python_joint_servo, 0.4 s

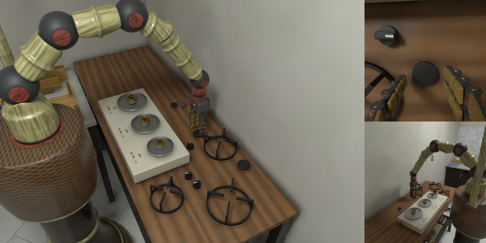R joints -10 48 28 69 0 34 -2, 688 113 50, 0 0 -100, -19 98 0, 62. Torso joints 410. Base. Camera 339 -890 1008, 20 73 -66, 96 -27 -1
arm.servo_j([-0.169, 0.841, 0.496, 1.209, 0.001, 0.587, -0.026])
arm.gripper.move(0.062)
torso.move(0.410)
base.move(0.000, 0.000, 0.000)

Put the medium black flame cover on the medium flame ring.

arm.servo_j([-0.168, 0.877, 0.500, 1.187, 0.001, 0.568, -0.027])
